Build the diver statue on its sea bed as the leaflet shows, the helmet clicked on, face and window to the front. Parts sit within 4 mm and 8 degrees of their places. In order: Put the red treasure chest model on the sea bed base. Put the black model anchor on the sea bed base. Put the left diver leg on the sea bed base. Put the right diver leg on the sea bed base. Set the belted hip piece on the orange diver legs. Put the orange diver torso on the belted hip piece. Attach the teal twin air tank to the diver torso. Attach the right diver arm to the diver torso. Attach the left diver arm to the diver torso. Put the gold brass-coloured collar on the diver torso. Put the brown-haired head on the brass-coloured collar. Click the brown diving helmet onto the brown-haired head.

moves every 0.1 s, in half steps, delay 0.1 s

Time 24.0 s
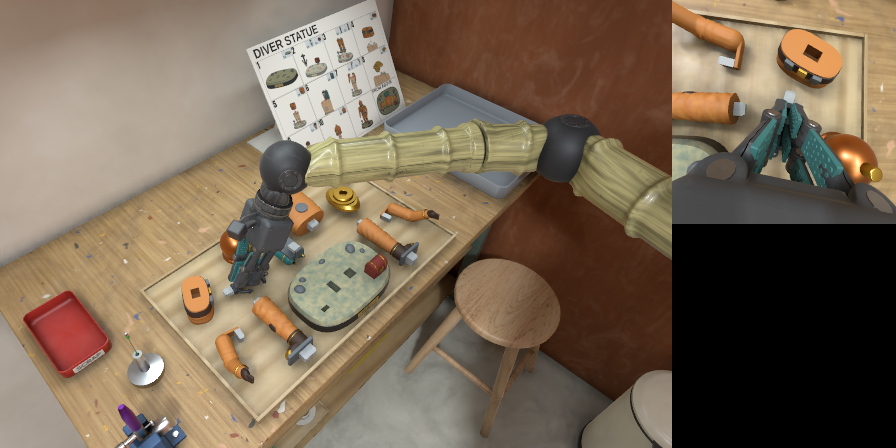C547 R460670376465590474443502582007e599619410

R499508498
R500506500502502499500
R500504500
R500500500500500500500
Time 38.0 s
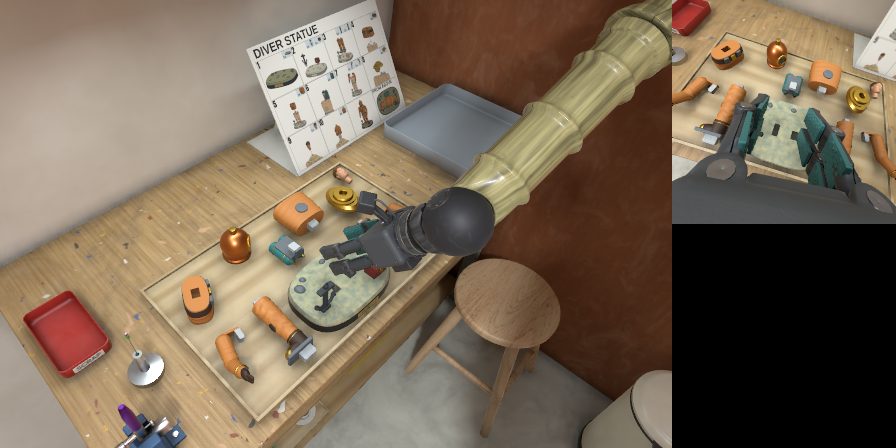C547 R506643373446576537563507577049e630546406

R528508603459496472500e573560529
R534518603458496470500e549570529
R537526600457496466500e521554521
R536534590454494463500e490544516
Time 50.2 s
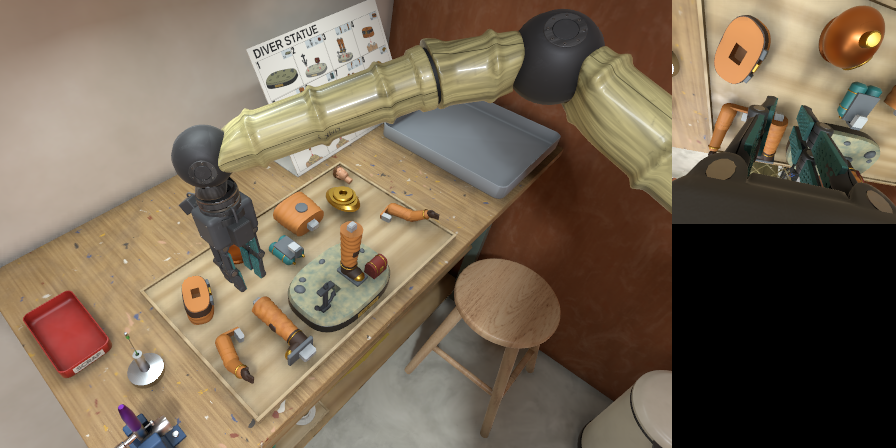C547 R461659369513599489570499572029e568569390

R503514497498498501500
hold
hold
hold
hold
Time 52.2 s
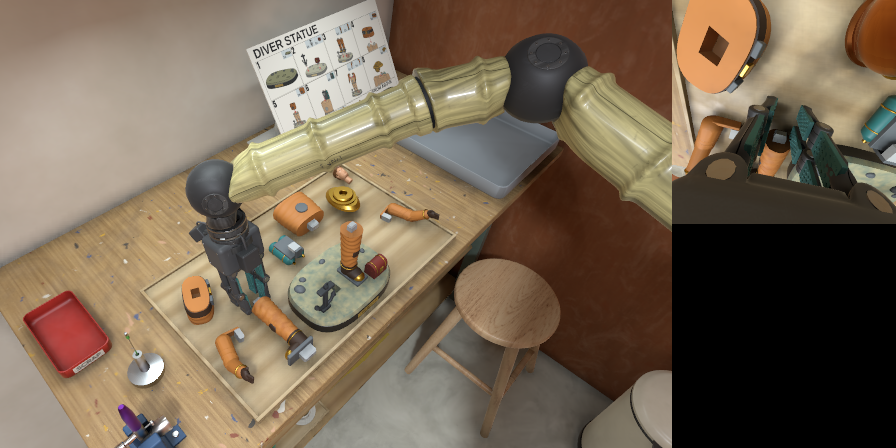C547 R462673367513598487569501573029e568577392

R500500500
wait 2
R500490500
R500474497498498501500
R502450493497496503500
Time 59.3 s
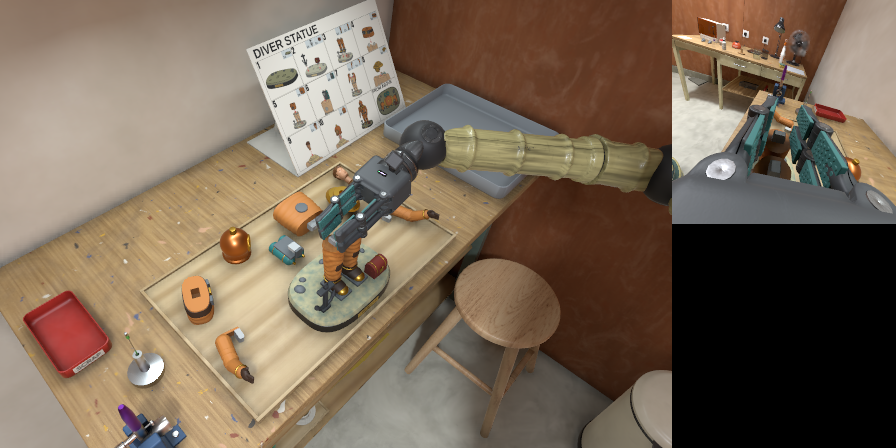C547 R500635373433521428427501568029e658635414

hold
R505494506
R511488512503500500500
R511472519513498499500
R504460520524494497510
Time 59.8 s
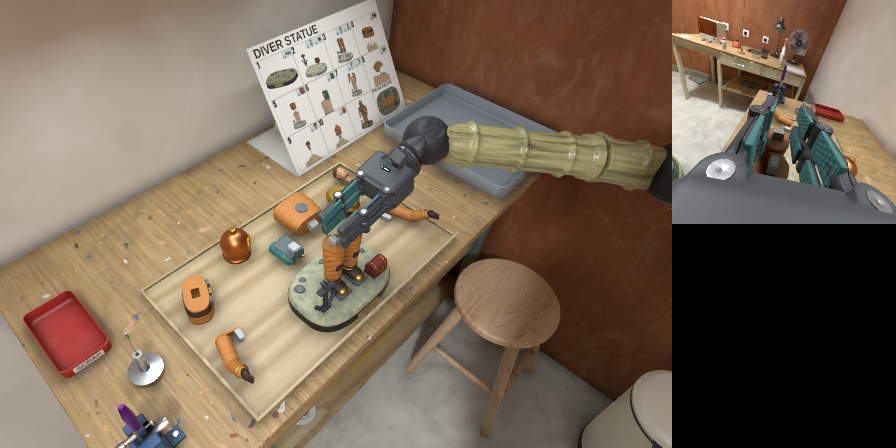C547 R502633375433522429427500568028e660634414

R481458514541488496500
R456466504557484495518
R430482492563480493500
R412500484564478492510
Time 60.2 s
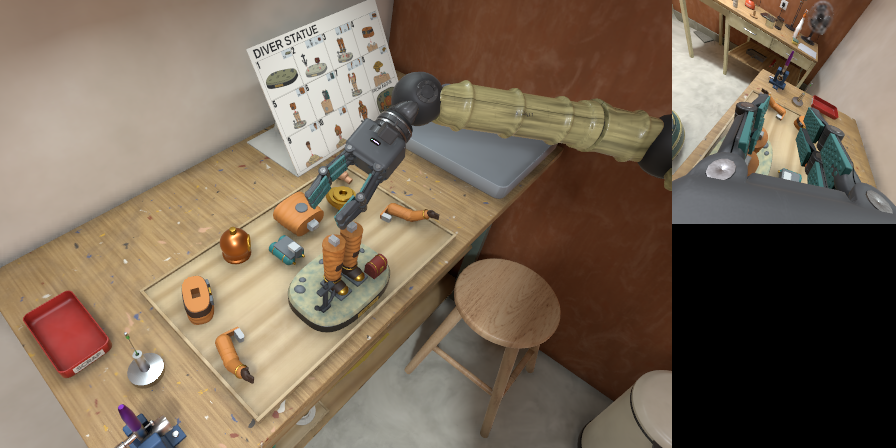C547 R496625378441547434421480557048e651622417

R394518476563474490500
R386534472559472488505
R382548468556470485500
R385556468555468484500
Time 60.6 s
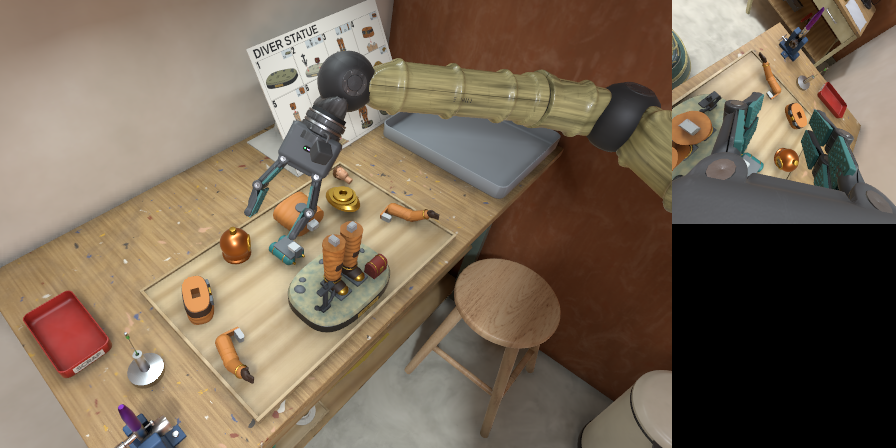C547 R473630373457576451410467528062e620607417

R390564468554466482500
R396572471552464481500
R408578474550462478500
R423580479547460475500e361486414
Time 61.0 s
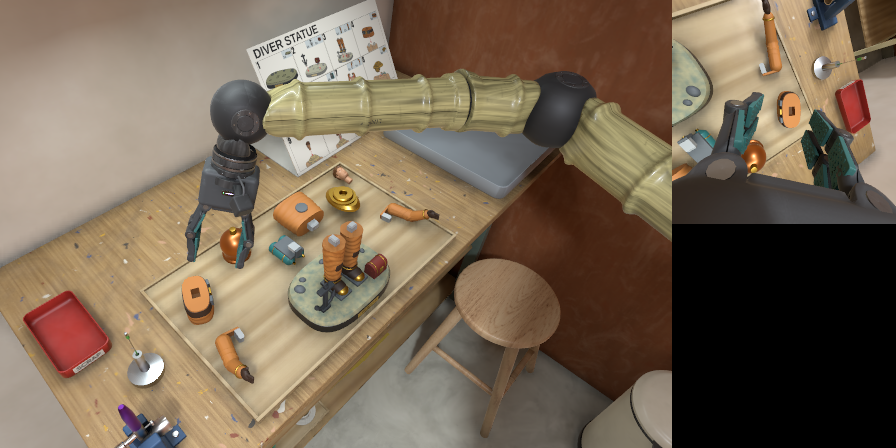C547 R450645368479595475403476491062e585597405

R446578486538464477500
R467574492530472479500
R485558498519484489500
R495540497509492495500
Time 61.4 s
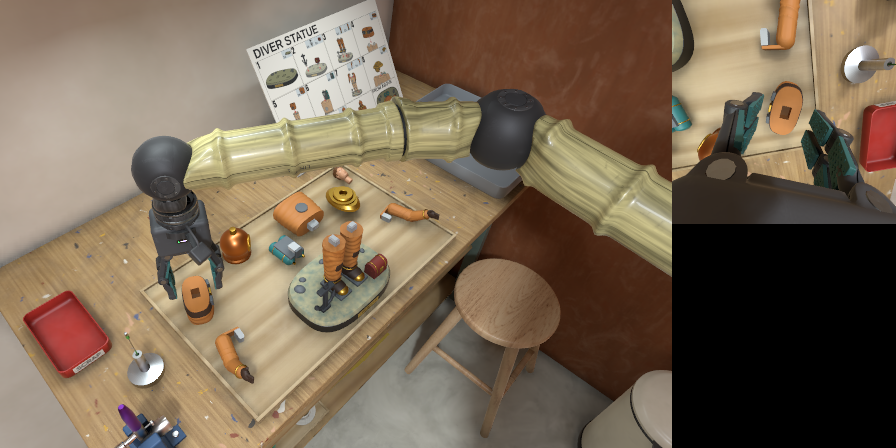C547 R440660365499600497407498464062e560596389

R499520498
R500508500
hold
hold
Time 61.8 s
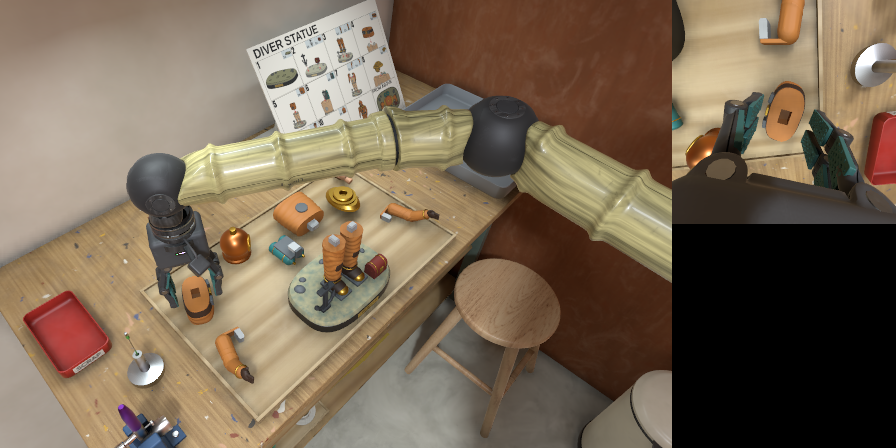C547 R439664365500600499407500462062e558598387

hold
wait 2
R502506499
R502514499
R500526500503500500500
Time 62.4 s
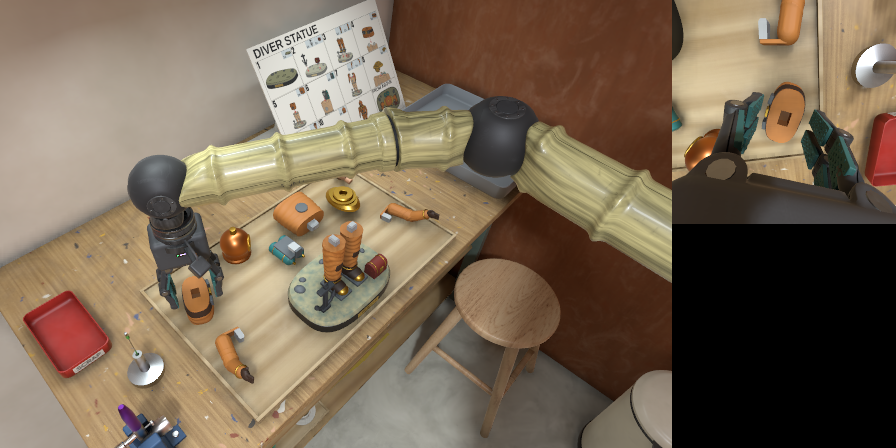C547 R440665365500600499407500463062e558598387

R500532500
R502526499
R500516500
R500506500
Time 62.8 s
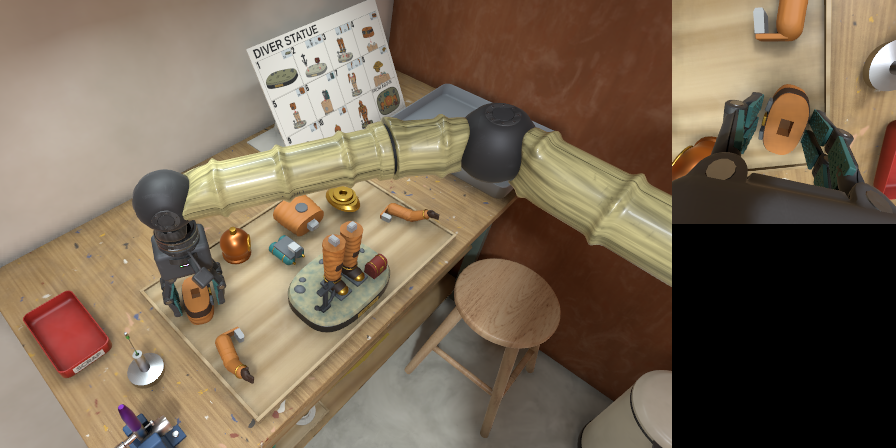C547 R440671365500600500407500463062e558600387

hold
R500500500500500500460
R500500500500500500460
R500500500500500500460
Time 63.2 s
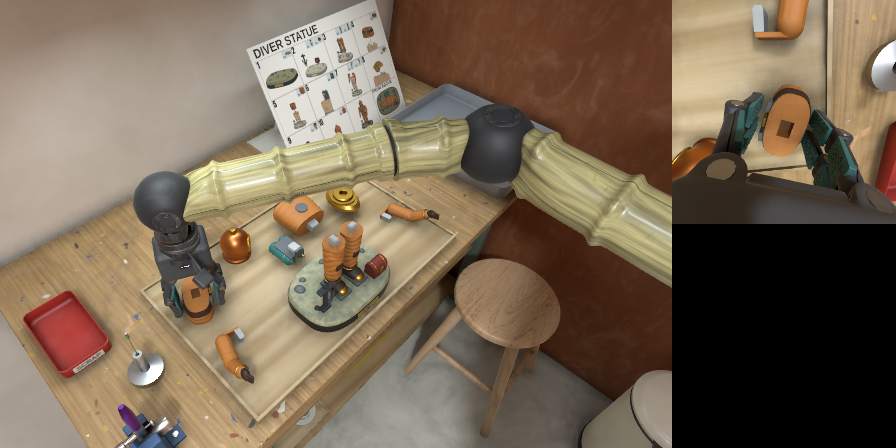C547 R440672365500600500407500463056e558601387

R502498499500500500460
R502498499500500500490
R500498500500500500490
R499500498500500500490
R499500498
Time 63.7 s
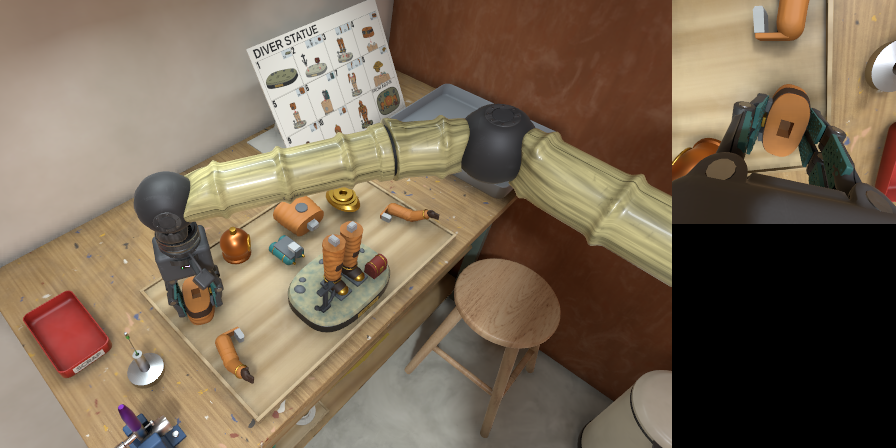C547 R440672365500600500407500463050e558601387

hold
hold
hold
R500488500
R500476500
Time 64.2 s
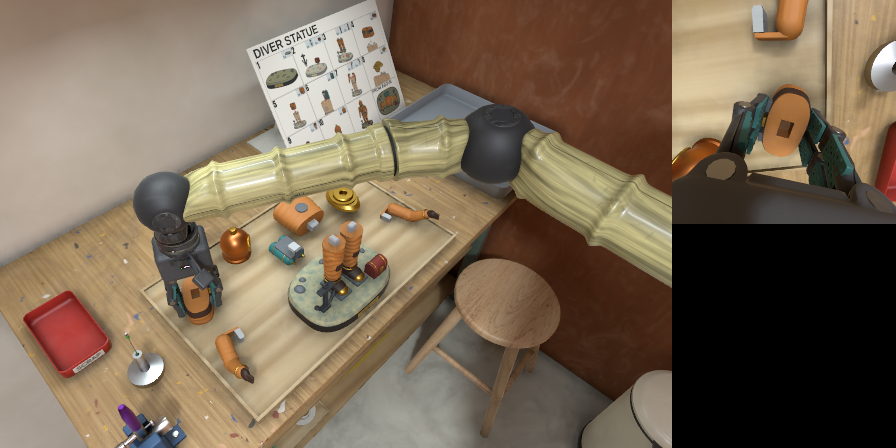C547 R440671365500600500407500463050e557601387

R506456500500506500500
R513438502500514500500
R532426506500526500500
R550424509499538498500
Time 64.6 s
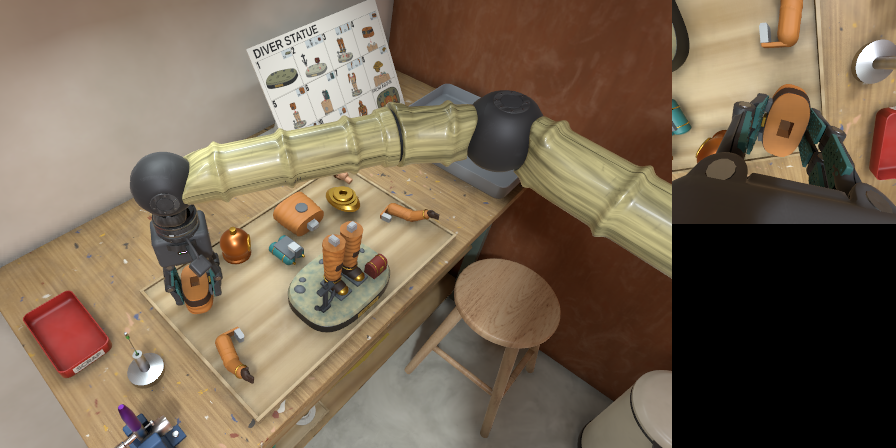C547 R441663365500600501406500467050e559596388

R571424512497544500500
R584424514499544498500
R597426517499542498500e583462550
R604428519497542497500
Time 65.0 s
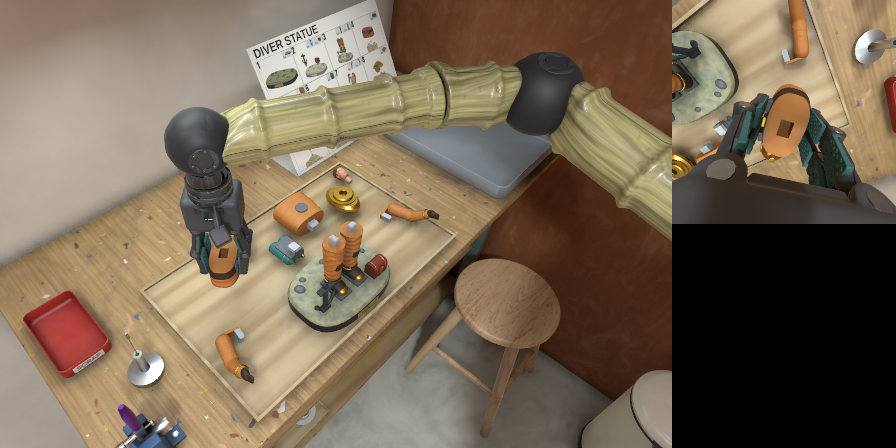C547 R458645368499600501400499501050e572586397

R608432520497540497500
R609434519499540498500
R608442517499542498500
R606450519499546496500
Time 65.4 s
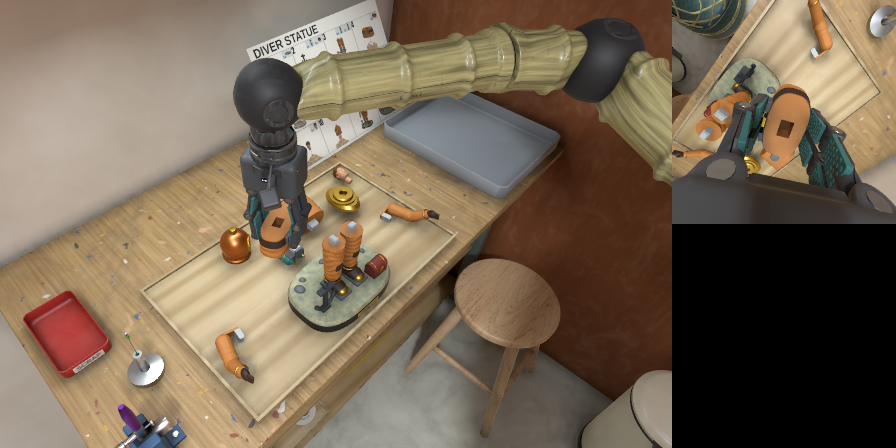C547 R481631372499600500405499531050e593577407

R599466517499548496500e592484526
R587482515497548497500
R562506510497540497500
R536522505500526497500
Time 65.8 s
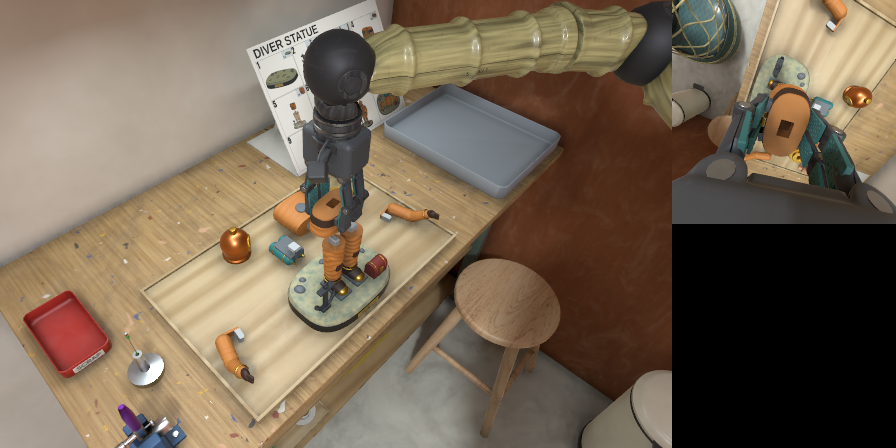C547 R499625376500600500419500559050e614573412

R514528501500514497500
R503520500
R500510500
hold
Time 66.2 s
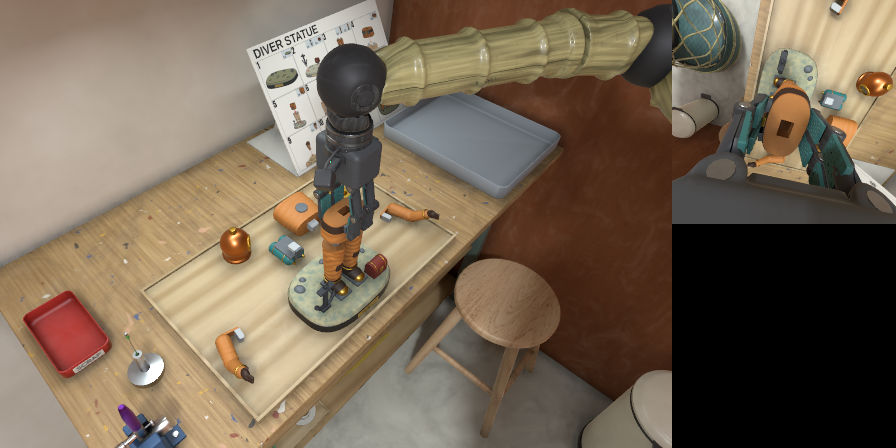C547 R504630377501600499427501569050e618575414

hold
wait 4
R500500497
R500502497501502502500
R500506497
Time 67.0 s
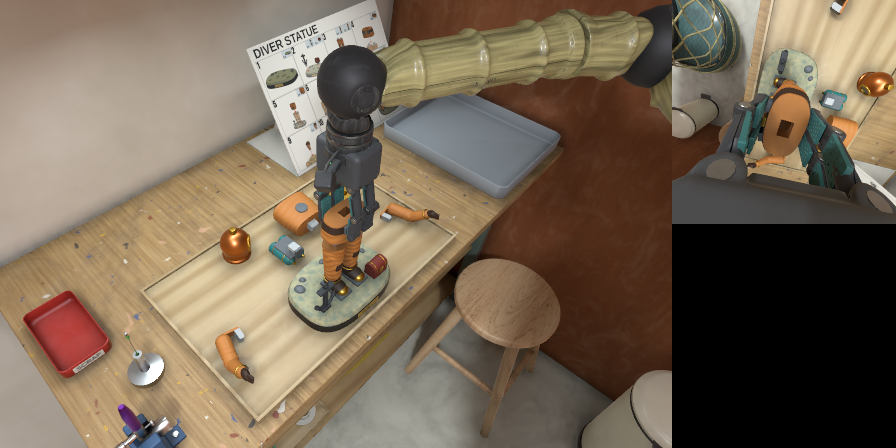C547 R504630376501600499427501569050e618575414

R499508498
R500510500
R500510500
R500510500
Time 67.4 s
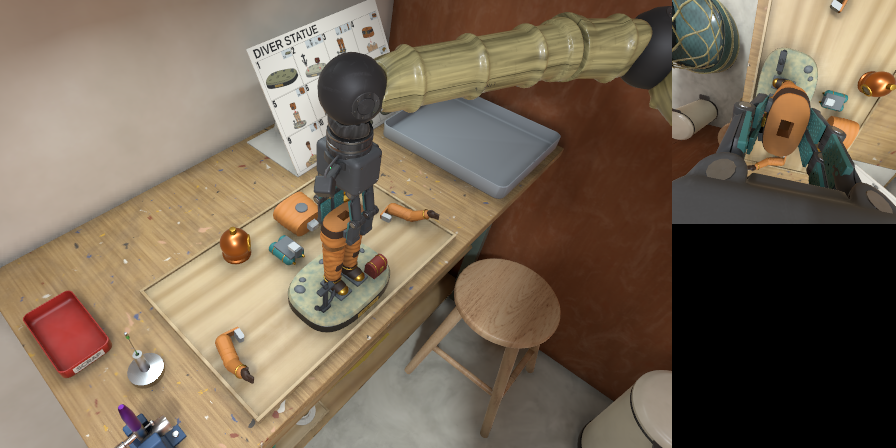C547 R504632376501600500428501569050e618575414

R499510498
R499510498
R502510499
R502508499
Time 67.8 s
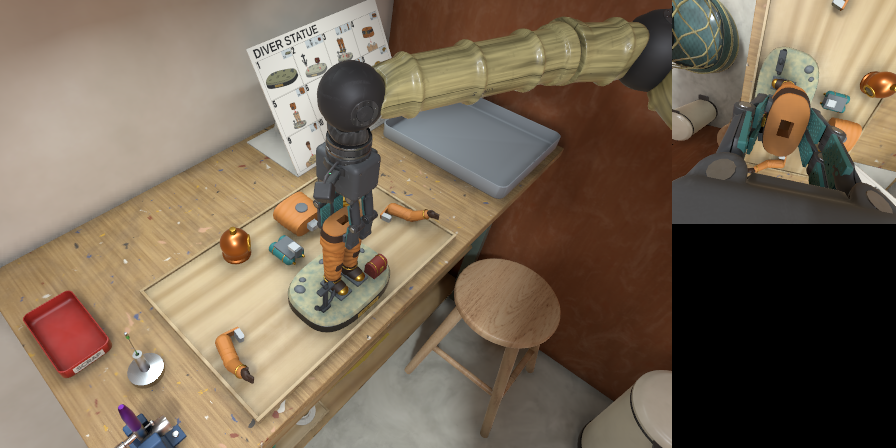C547 R504635376501600500428501569050e618576414

hold
R500498500
hold
hold
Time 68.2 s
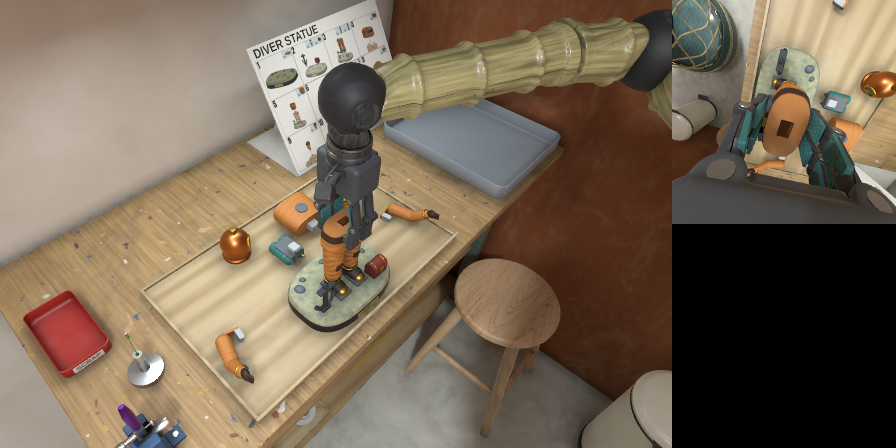C547 R504635376500600500428500569050e618577414

hold
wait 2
R499500498500500500513
hold
hold
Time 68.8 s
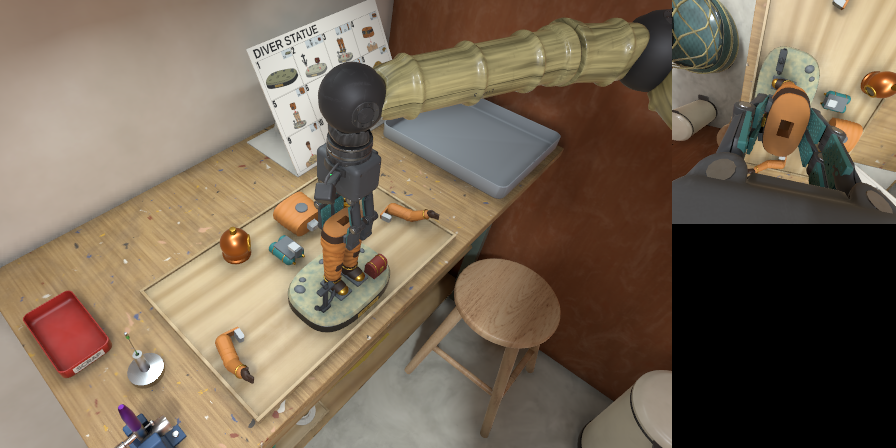C547 R504635376500600500428501569050e618577414

hold
hold
hold
R502490499
R502478499
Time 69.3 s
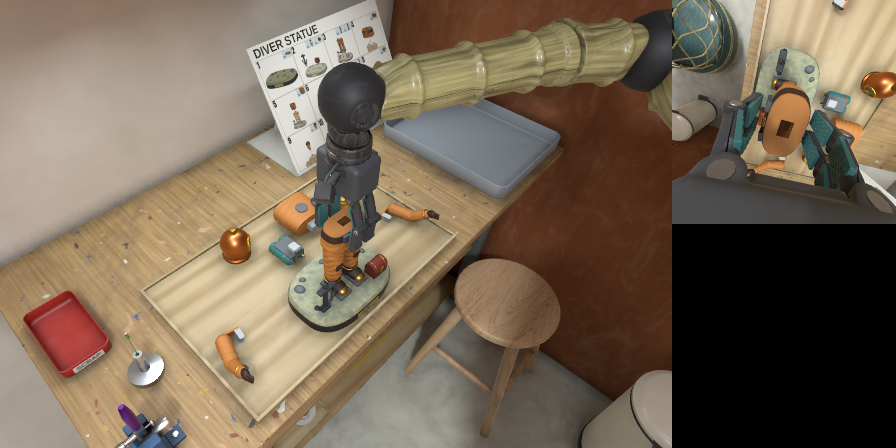C547 R504635376500600500428501569063e618577414

R500460500
R498450501500498500500
R495452507500486497500
R490462516500474497507
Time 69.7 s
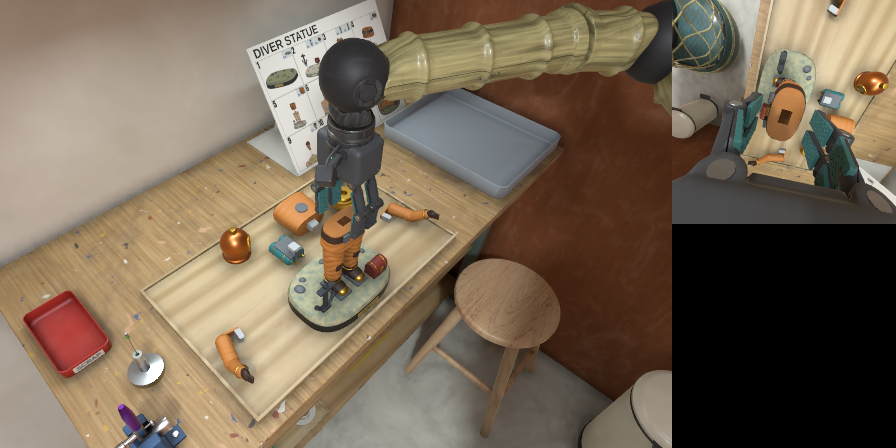C547 R504626377500600500426501568063e618573413

R481478530502460499500
R473494539500448497514e480514499
R467510550497444497500
R460522561495444494511
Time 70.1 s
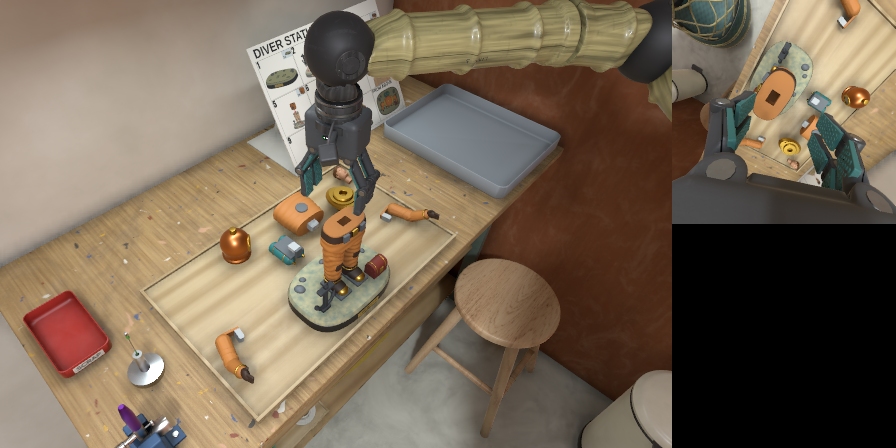C547 R499622384503600500409502540079e615572413

R457534572491442492500
R452546579488442492508
R447560588484442490500
R444570591478442490500
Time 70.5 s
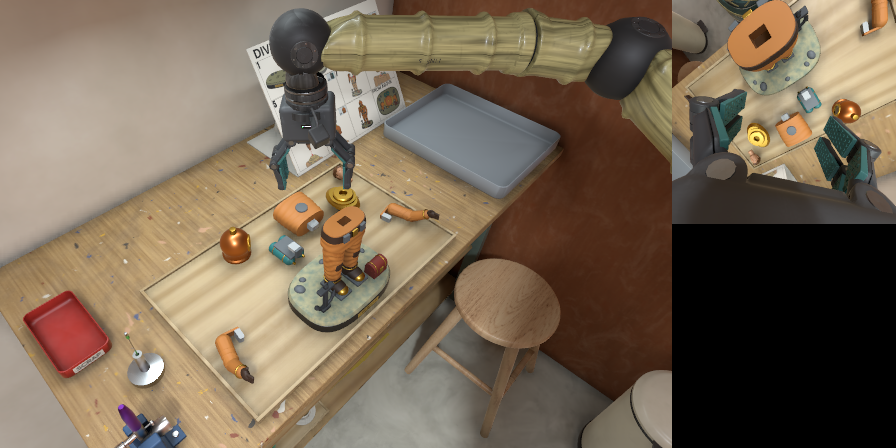C547 R489630400509599493400509498097e606579411

R446574587474444491500
R451574577472444492500
R460568564472444495500
R467562550472446498500
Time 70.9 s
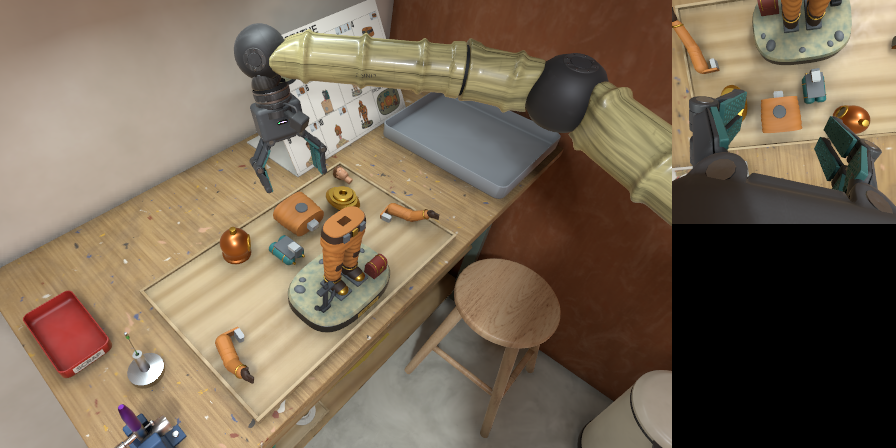C547 R478646418522595479412510454097e586590405

R479554534479456500500
R490548516486466502500
R500536503491480502500
R504524499497492500500
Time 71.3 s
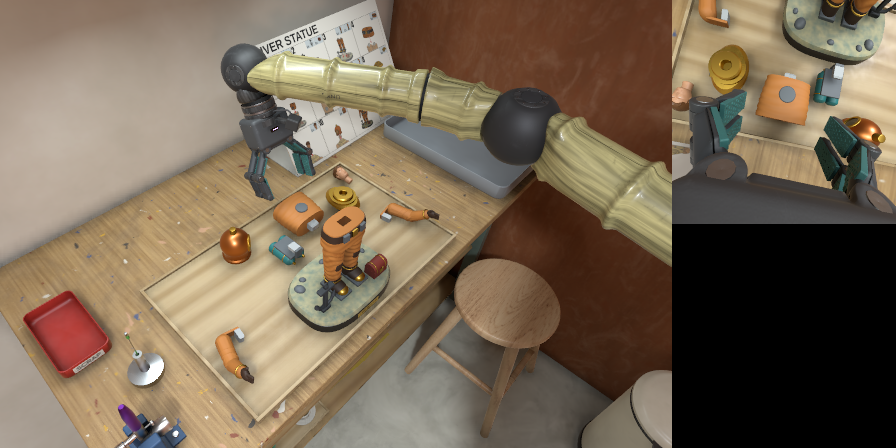C547 R475657425530591471430500429097e570599396

R503512497
hold
hold
hold
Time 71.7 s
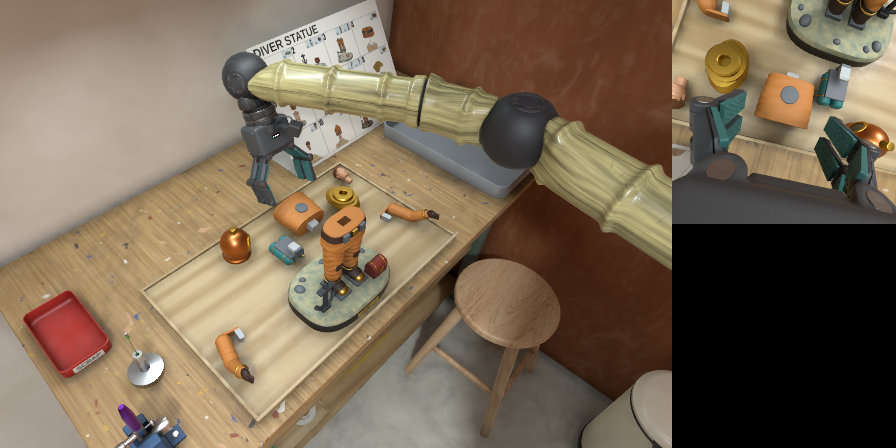C547 R475660424530591471431500428097e569601396

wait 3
R502504499
R502512496501500502500
R506522492
R511530491
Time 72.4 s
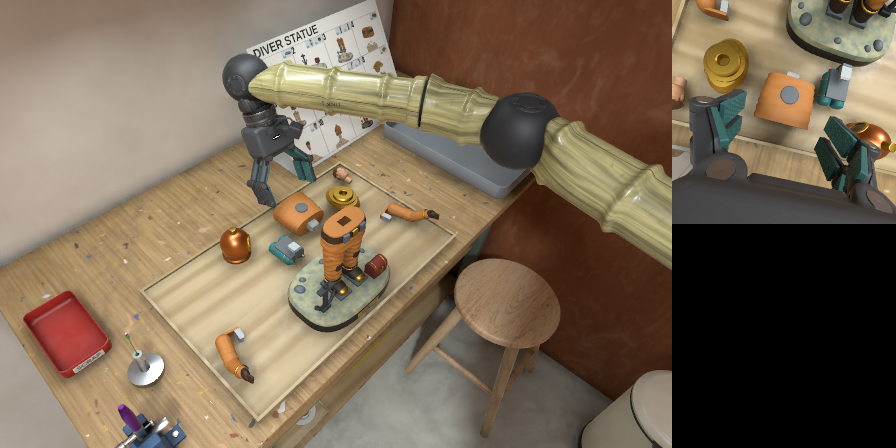C547 R475661424530591471431500428097e570602396

R513536491
R512538489
R511534488
R509528489
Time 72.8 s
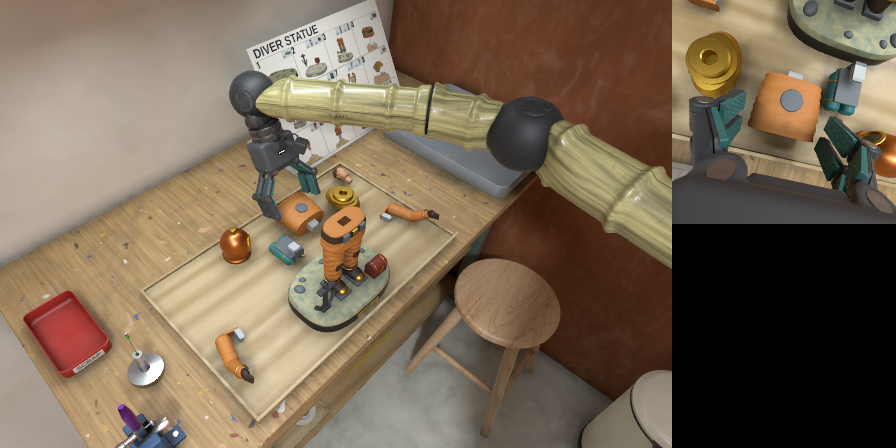C547 R478668422530591472431500428097e574605399

R508520493
R503512495
R502504496
hold
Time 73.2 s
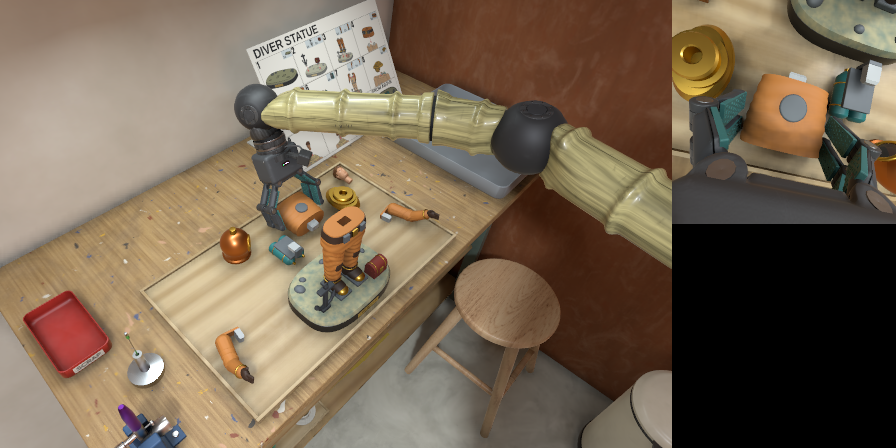C547 R480673420530591472431500428097e576607400

hold
R500500500500498500460
R500500500500498500460
R500498500500500500460
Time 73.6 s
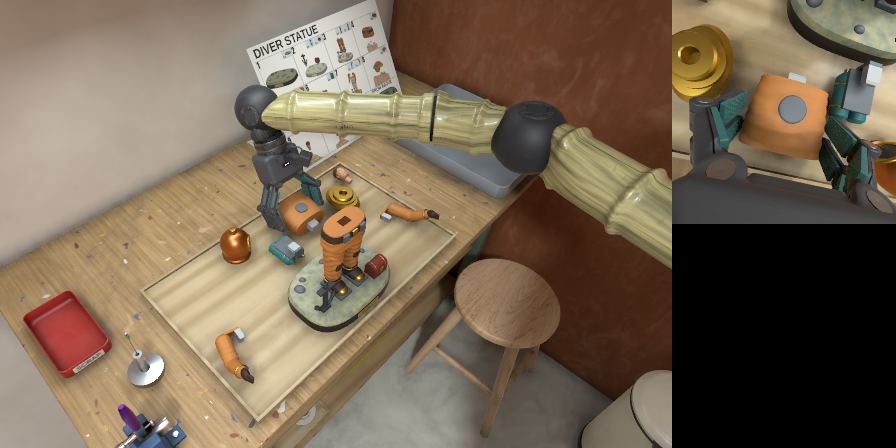C547 R480673420530591472431500427095e577607400

R500498500500500500490
R500498500500500500490
R499498498500500500490
hold
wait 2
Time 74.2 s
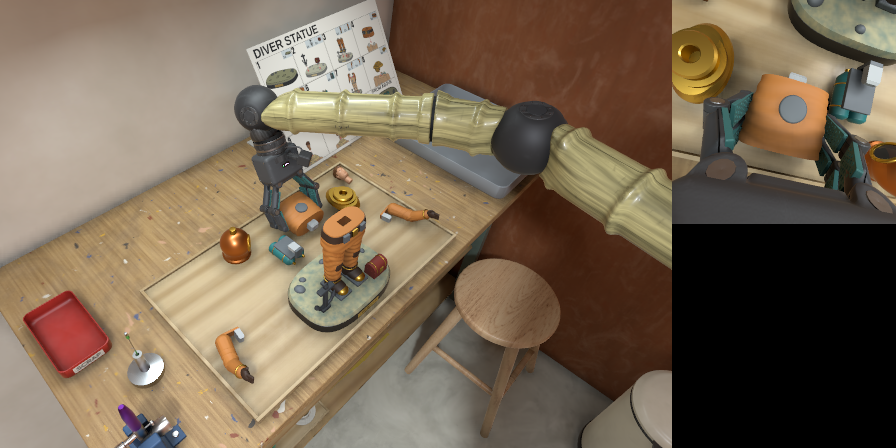C547 R480674420530591472431500427085e576607400

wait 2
R500488500
R502474499501500502500
R504450499505500506500e527482516
R507430496512500514500e549468529
R513414491523502523500
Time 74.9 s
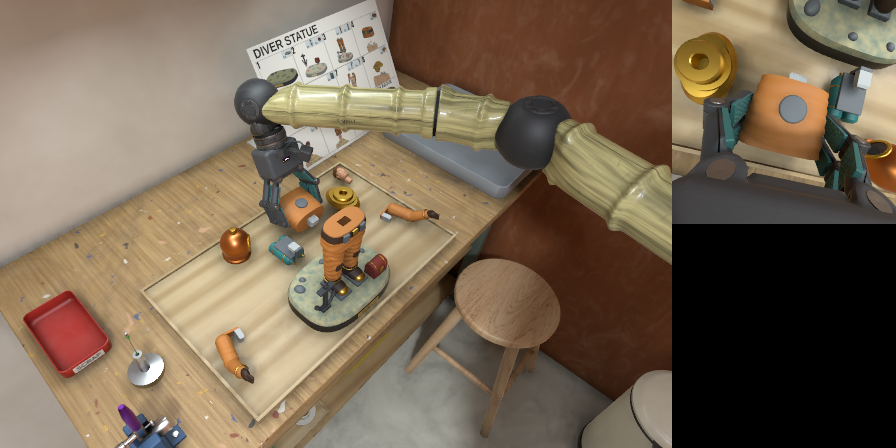C547 R480668420528592474432500427085e579605402

R518404481530502532500
R525402468534500536500
R530394458537500539500
R532392446537500539500
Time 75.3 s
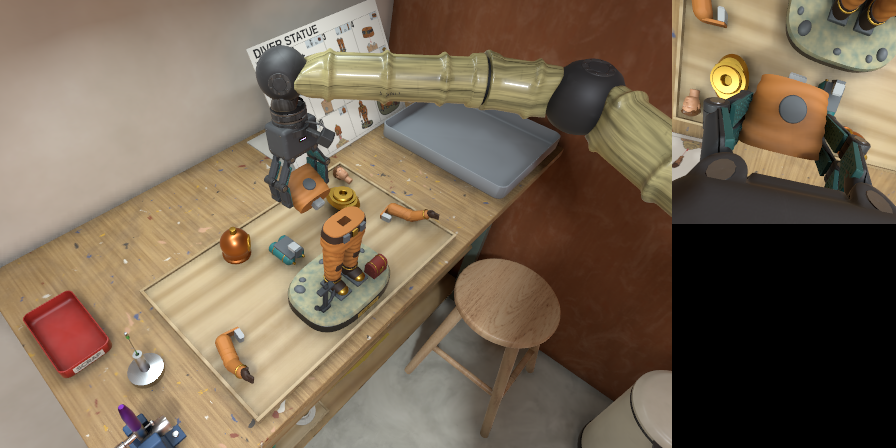C547 R484649416507600495431501428085e600593411

R534394439534500539500e595452518
R534400433536500538500e584458512
R536406429537500539500e575462507
R535414422540500542500e564466503
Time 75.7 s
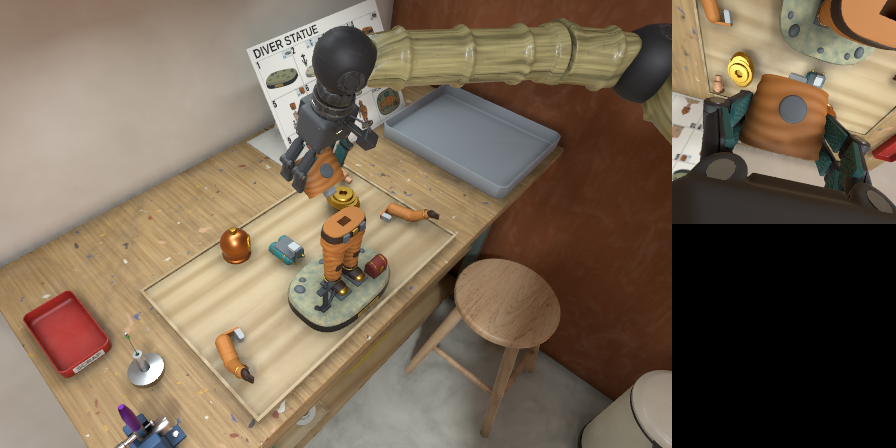C547 R491627404477595523430501428085e621581416

R535426419541500544500e551474501
R534450420544500544500e540486503
R531476426544500544500e522502504
R524506442536498538500e505520503
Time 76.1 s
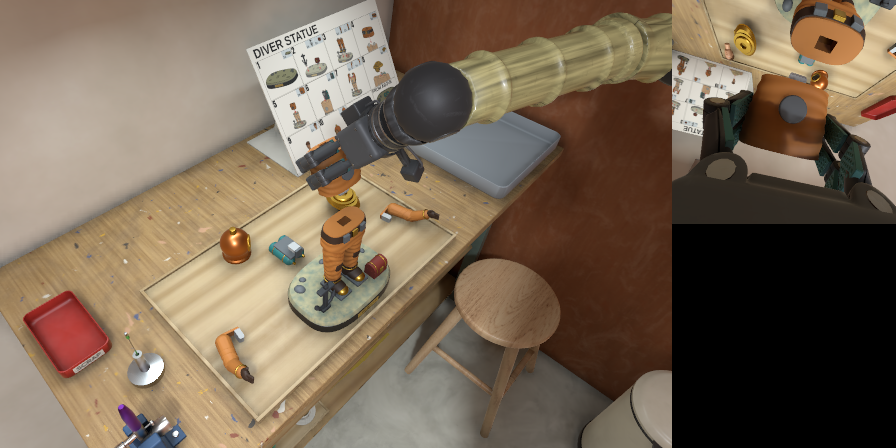C547 R499611387450570550430501429085e633575416

R514526461525500526500e494526505
R507530481515500514500e489524502
R501522492
R500512497
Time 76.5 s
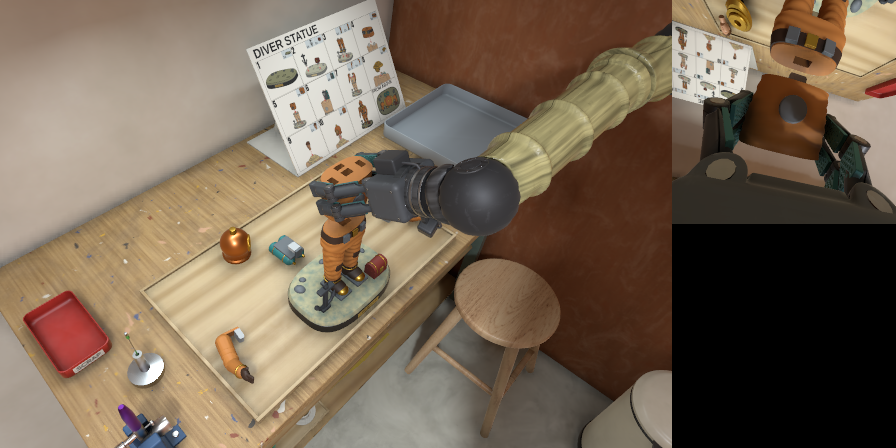C547 R503615377437547562430500428085e633580417

hold
R500500500
hold
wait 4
R499502498
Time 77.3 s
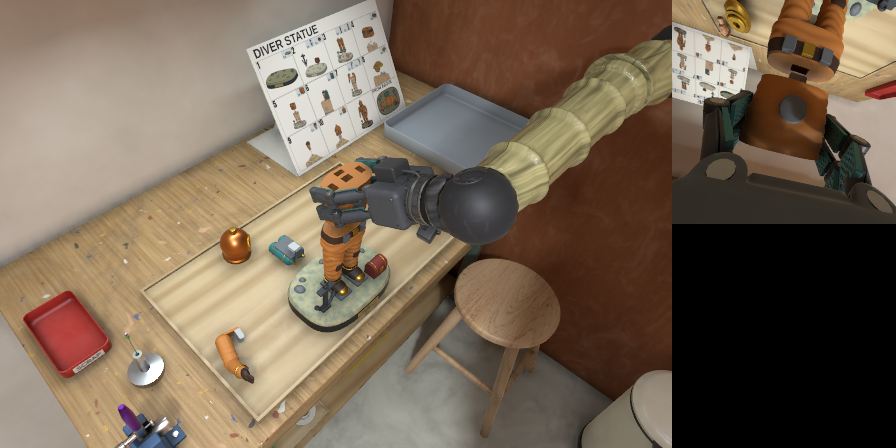C547 R503616377437547562430500428085e633581417

R499504498
R499508498
R502508499
R502510499
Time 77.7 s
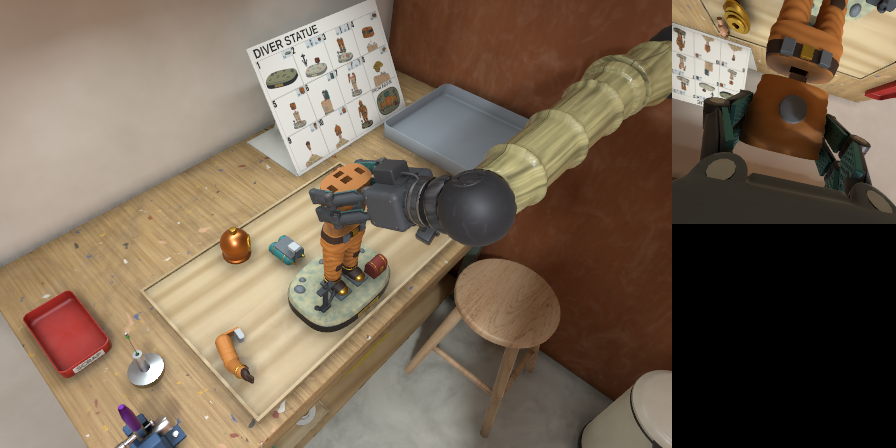C547 R503618377437547562430500428085e632581417

R500510497
R499510498
R499508498
R502508499
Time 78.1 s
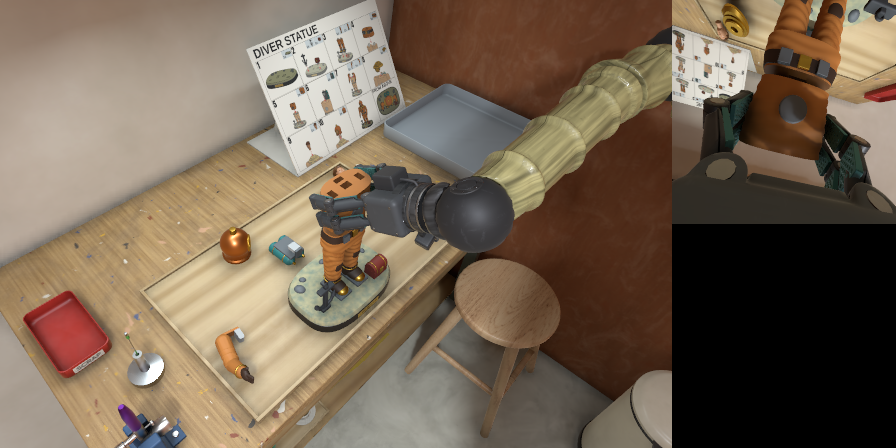C547 R503620377437547562430500428085e632582417

R502508499
R499508498
R499508498
hold
